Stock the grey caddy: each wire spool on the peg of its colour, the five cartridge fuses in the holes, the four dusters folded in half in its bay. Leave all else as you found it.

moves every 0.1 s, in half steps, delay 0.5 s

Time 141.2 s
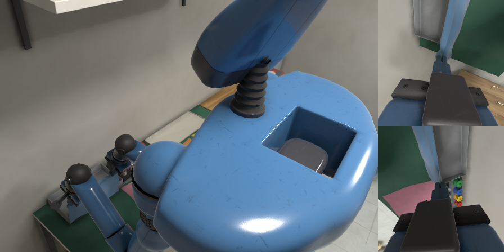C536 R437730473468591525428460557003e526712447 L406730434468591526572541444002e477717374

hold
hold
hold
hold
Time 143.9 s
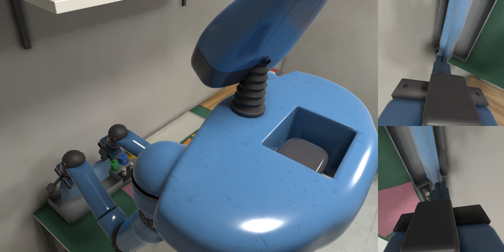C536 R421731496461587531432451554003e516706456 L391731456461587531568550447002e466710386

R479510515 L479510515
R482508514 L479508515
R482506514 L482508514
R485510511 L487508511
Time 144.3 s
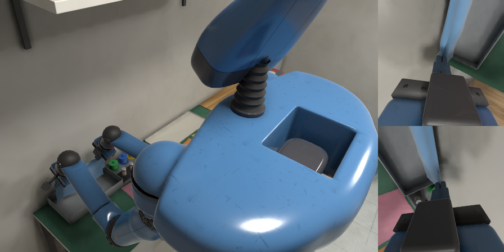C536 R413736502459585533433448553003e511703458 L382736463459585533567553448002e462707390

R490508508 L490508508
R495510505 L495510505
R499508502 L499510502
R502510499 L502510499
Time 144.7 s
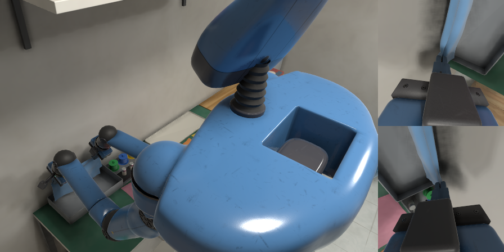C536 R408739506459585533433447553003e507699461 L377739467459585533567553448002e458704393

R505510497 L503510497
R505512495 L505512495
R508514494 L508514494
R510518492498500499500 L510516492498500499500
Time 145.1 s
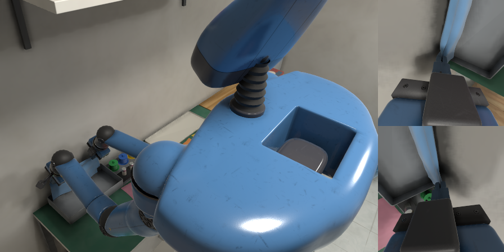C536 R406741508459585533433448553003e505697462 L375742469459585533567553448002e457702395

R513520489497500497500 L513518489497500497500
R516520488497500495500 L516520488497500495500
R518518486497500495500 L518520486497500495500
R518518488497500495500 L518518486497500495500
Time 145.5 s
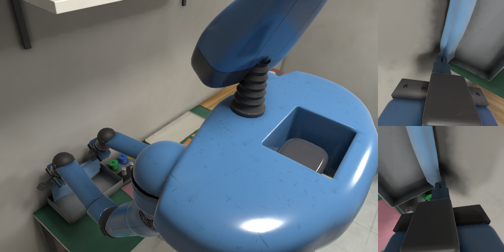C536 R406744508459585533433447553003e506697462 L376744468459585533567553448002e457703394

R513516489497500497500 L513514489497500497500
R510510492497500497500 L510510492497500497500
R505504495 L507506496
L502502499
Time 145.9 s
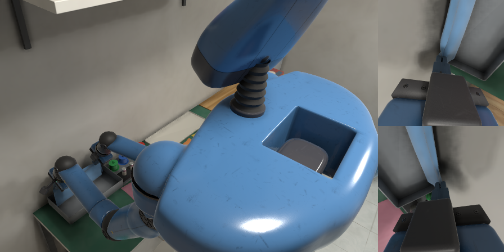C536 R409748505461586531432450554003e508699461 L378748466460586532568551447002e459704393

hold
hold
hold
hold
